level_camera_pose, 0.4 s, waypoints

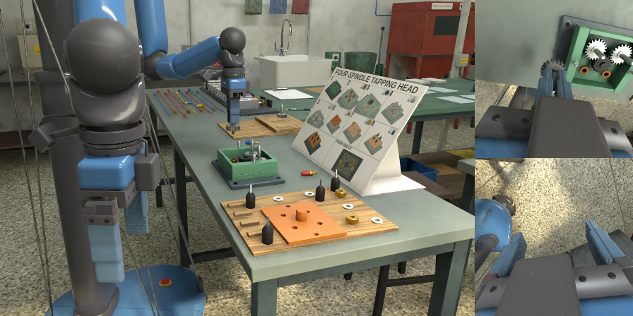R -136 259 421, 0 100 0, -4 0 -100, 94. L -12 281 1159, 1 100 1, 30 1 -95, 9. Base. Camera 415, 0 33 94, 100 0 0
R466565355500600500496500400094 L497570540501600501530501405009 B500500500

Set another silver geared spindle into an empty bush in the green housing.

L497572521500600500530500405000
